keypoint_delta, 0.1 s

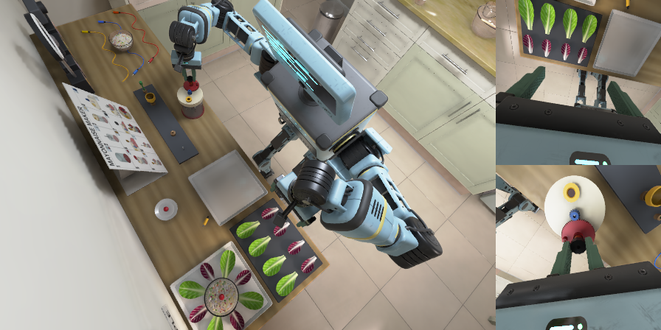R -168 799 729, 0 100 0, -100 0 -3, 25. L 177 636 146, 0 100 0, -58 0 81, 110. Base. Camera 1819, 9 92 38, 99 -10 0

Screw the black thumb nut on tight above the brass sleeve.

R500501500515500494485500506 L500500500 B500500500
